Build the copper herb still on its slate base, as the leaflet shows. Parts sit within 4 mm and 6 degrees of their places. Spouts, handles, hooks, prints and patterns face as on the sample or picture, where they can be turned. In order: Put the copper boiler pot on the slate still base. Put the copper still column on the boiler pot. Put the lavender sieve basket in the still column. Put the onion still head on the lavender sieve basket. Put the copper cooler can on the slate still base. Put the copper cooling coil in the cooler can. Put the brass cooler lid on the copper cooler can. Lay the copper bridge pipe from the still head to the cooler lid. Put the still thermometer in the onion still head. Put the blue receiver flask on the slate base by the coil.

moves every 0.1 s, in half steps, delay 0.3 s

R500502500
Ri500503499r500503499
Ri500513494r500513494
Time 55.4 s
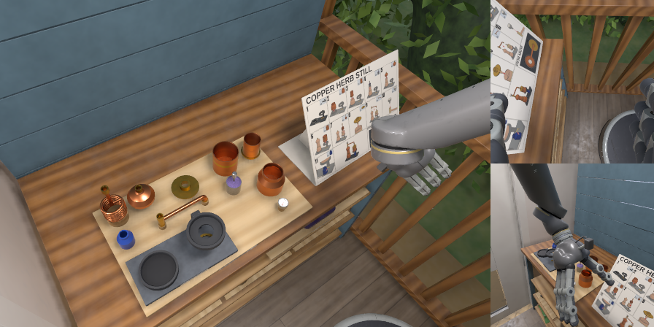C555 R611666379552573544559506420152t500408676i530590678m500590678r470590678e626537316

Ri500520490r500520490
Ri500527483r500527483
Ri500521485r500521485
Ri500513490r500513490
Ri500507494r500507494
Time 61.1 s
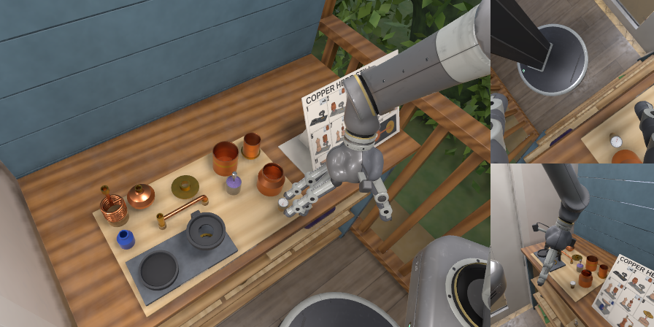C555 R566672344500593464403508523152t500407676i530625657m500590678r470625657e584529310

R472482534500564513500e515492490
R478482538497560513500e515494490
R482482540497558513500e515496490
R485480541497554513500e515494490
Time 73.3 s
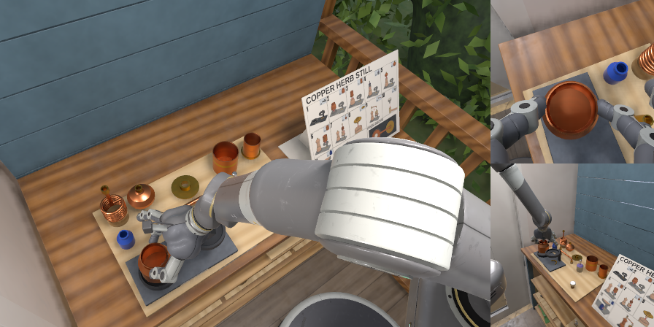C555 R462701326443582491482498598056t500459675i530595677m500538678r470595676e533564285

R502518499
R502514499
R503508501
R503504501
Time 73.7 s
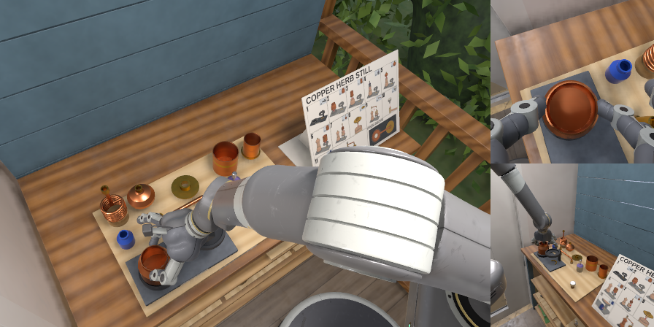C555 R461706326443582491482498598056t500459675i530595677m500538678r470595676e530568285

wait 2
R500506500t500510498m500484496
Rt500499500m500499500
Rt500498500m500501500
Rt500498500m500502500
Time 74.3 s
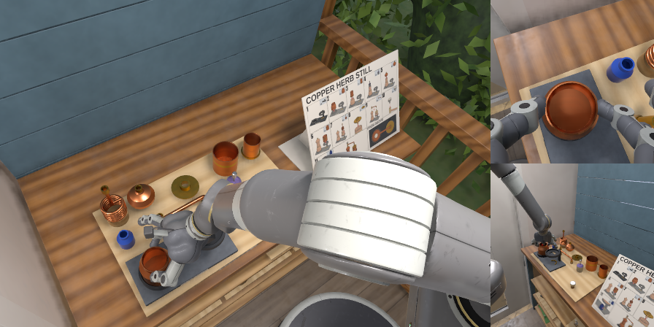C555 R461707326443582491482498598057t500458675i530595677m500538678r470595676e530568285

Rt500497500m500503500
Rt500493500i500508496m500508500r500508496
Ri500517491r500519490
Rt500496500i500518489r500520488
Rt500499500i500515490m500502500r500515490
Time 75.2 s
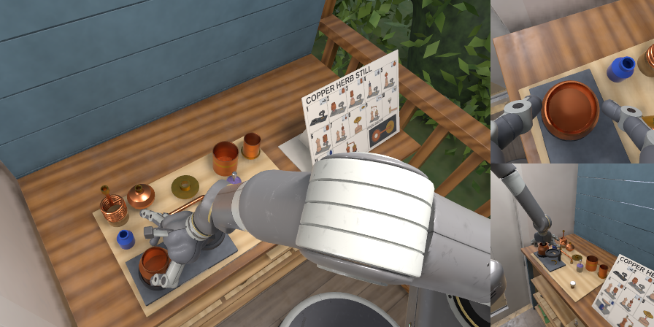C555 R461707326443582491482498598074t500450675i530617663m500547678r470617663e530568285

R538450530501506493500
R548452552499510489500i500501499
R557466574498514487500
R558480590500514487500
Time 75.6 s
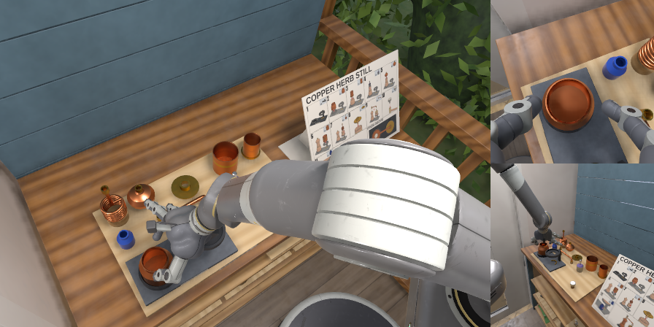C555 R466699329445583493484498599073t500451675i530624658m500547678r470623658e535561286

R556490595500512487500
R553498597498510487500
R551504598499508489500e495514543
R550508600500508491500e490520543
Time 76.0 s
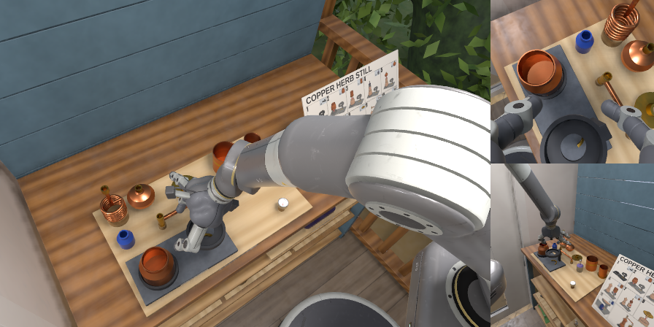C555 R478693347452588498494499600072t500451675i530624657m500547678r470625657e540555294

R547508599500508491500
R547508599499510489500
R549510598501510488500
R551510598501512488500
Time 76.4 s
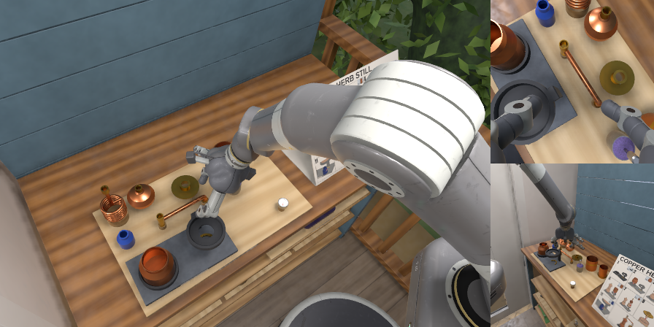C555 R490694368459591500500500600072t500451675i530624657m500547678r470625657e538559305

R551508598500514487500e489534541
R554510596500514487500e486540538
R555512593501514484500
R555512593501514484500
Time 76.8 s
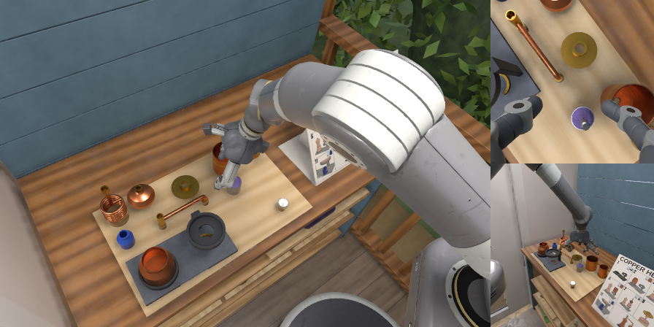C555 R501696390467594503510501600072t500451675i530624657m500547678r470625657e536566315

R555516593500514487500
R554520591501512488500
R552522586500508491500
R539526565502506495500
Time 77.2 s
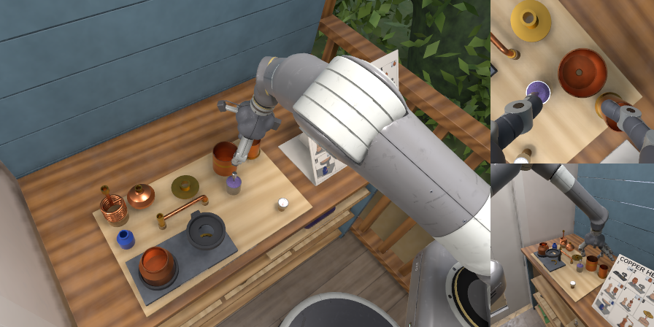C555 R513698411479598505520499598072t500451675i530624657m500547678r470625657e535576326

R521532539e500536527
R504528513502502499500
R499514503
hold
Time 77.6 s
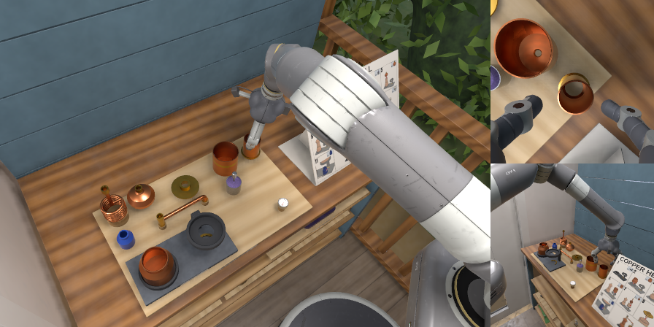C555 R522704426483598506525499597072t500451676i530625657m500547678r470625657e536585337

hold
hold
hold
hold
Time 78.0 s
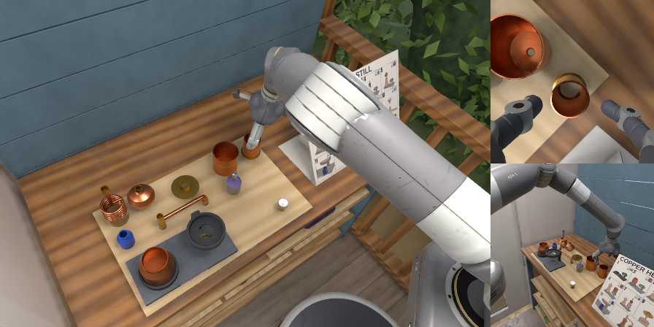C555 R522706426484599506525498597072t500451676i530625657m500547678r470625657e536587337

R499502498
hold
hold
hold
R500518500
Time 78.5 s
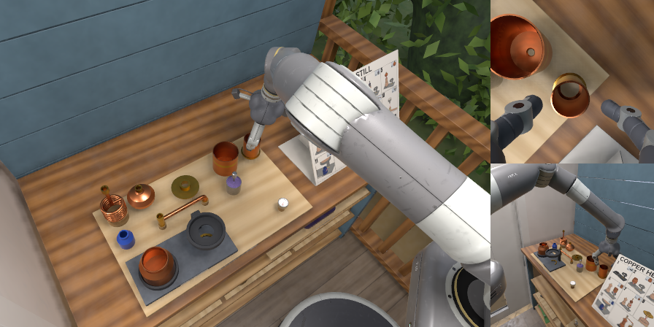C555 R522706426484598506525498597072t500451676i530625657m500547678r470625657e535587337

R498532501
R498536501
R498528501
R500516500
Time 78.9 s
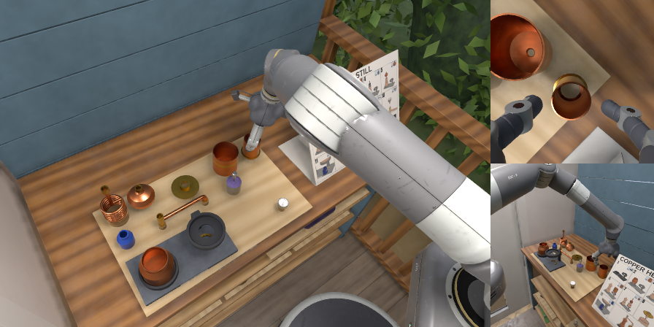C555 R522708426484598506525498597072t500451676i530625657m500547678r470625657e535587337

R500506500
hold
hold
Rt500504500m500496500
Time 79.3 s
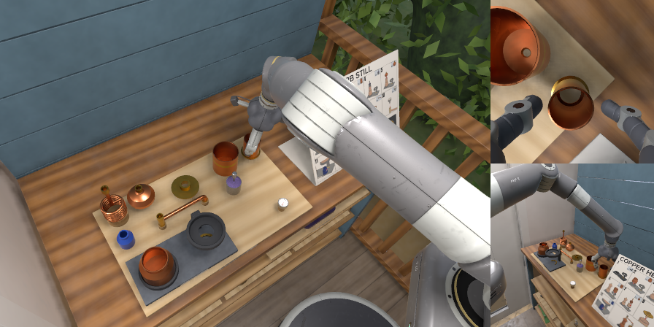C555 R521713426484598506525498597072t500451676i530625657m500547678r470625657e535591339

Rt500505500m500495500
Rt500505500m500495500
Rt500505500m500495500
Rt500505500m500495500
Rt500505500m500495500
Rt500505500m500495500
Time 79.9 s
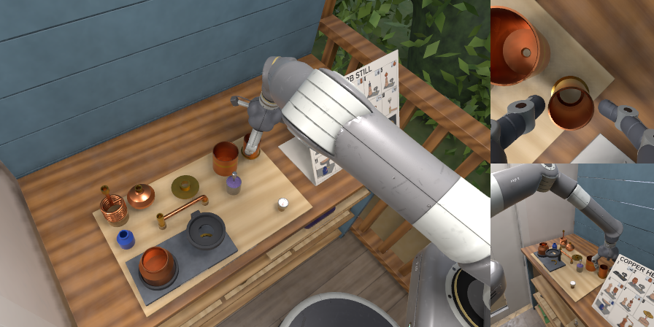C555 R521713426484598506525498597063t500455676i530625657m500542678r470625657e535591339

Rt500505500m500495500
Rt500499500m500495500
Rt500501500m500499500
Rt500508498i500497503m500489497r500497503
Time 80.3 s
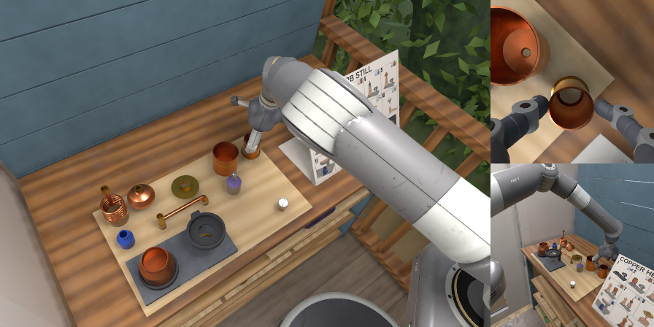C555 R521713426484598506525498597053t500460676i530625657m500536678r470625657e535591339

Rt500516497i500493506m500478494r500493506
R500500500t500521495i500493506m500471491r500493506
R501494502i500492506r500492506
R499484503t500520495i500492506m500471491r500492506
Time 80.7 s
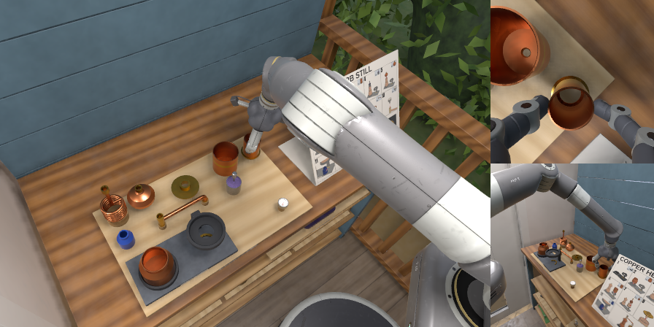C555 R521713426484598506525498597049t500462675i530622660m500534678r470622659e535591339

R496466504i500492506r500492506
R494448505i500492505r500492505
R490428503i500492505m500470490r500492505
R484416495i500493504r500492505
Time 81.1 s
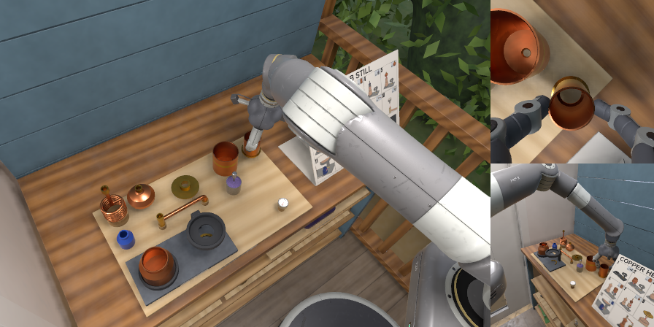C555 R521709427484598506525498597048t500463676i530612667m500534678r470612667e535589338

R475416477498498501500i500493504r500492505e498454461
R470424457e495454449
R464440437i500495502
R461454421
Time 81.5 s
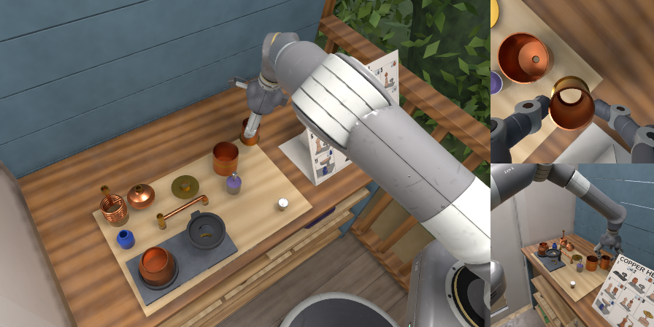C555 R518692425483598506525498597048t500463676i530603673m500534678r470602673e536579333

R457468410i500497501
R455476404i500496502
R453482401e491474415
R453484401
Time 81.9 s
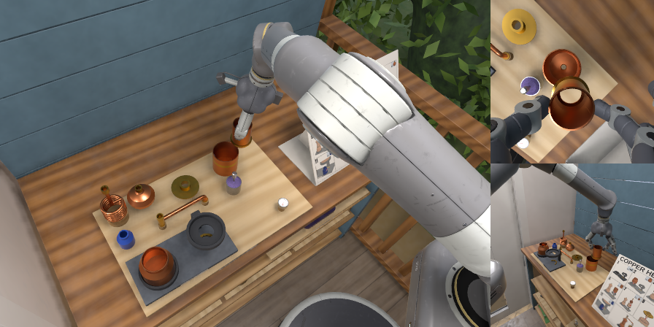C555 R509681409483598506525498597048t500463676i530598675m500534678r470599675e535569317

R453486401
R452486403
R452486403
R449488402e506492421
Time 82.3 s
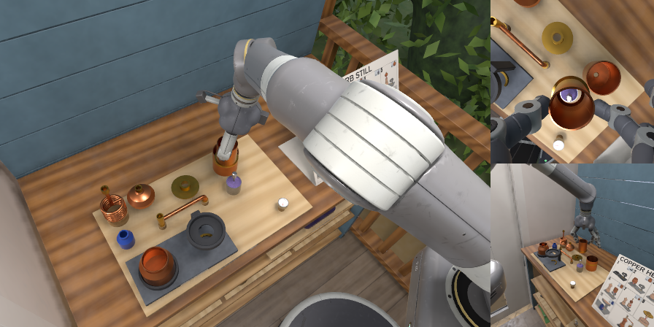C555 R500677389483598506525498597048t500463676i530594677m500534678r470599675e534565303

R449492402
R447498403
R445502407
R443508408500498500500
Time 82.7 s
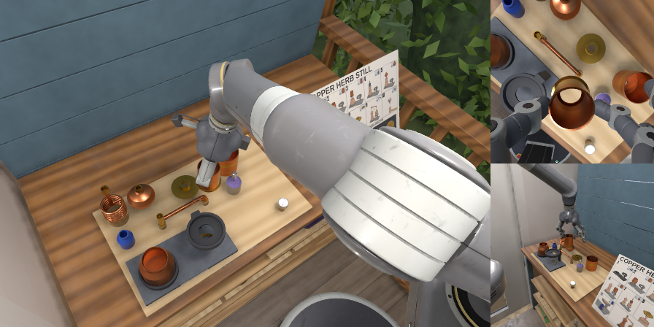C555 R489674368483598506525498597048t500463676i530594677m500534678r470599675e535561285

R441514409e497522439
R440520411
R444528418
R448532427
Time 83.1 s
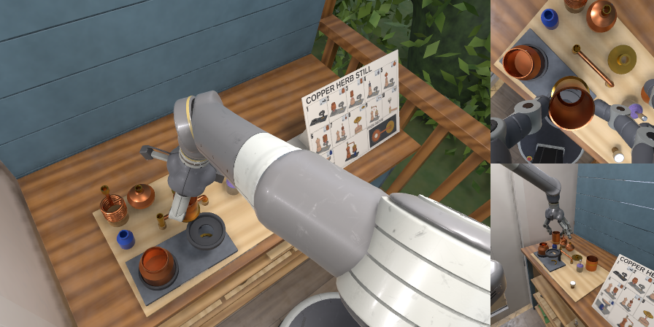C555 R475675345483598506524498597048t500463676i530594677m500534678r470599675e536564267

R459532444
R468528458
R479520475
R489512487
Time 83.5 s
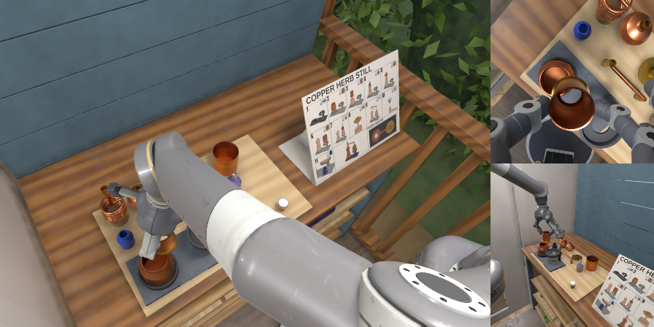C555 R464682329484598506524498597048t500463676i530594677m500534678r470599675e534570258

R498506496
hold
R500500500
hold
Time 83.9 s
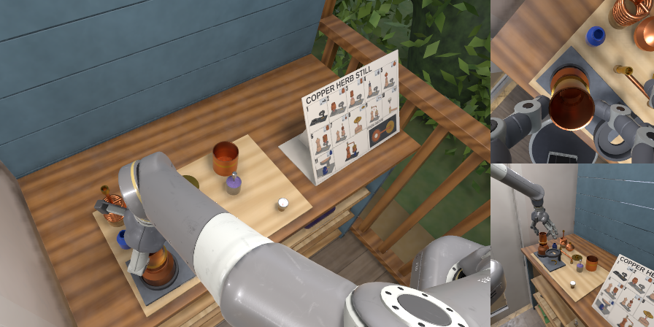C555 R461685325483598506524498597048t500463676i530594677m500534678r470599675e533573257

R500502500
R500510500
R500518500499500498500
R500520500
R500520500
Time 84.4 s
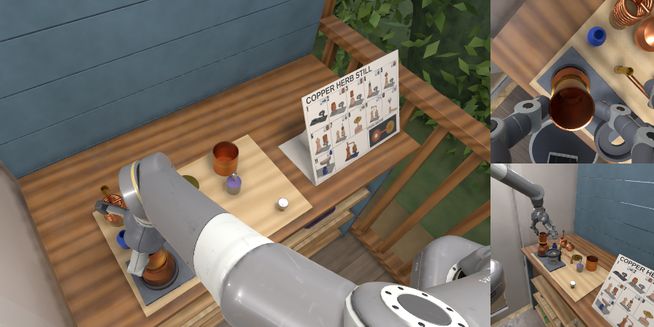C555 R461685325483598506524498597048t500463676i530594677m500534678r470599675e533573257

R500518500
R501514502
R500512500
hold
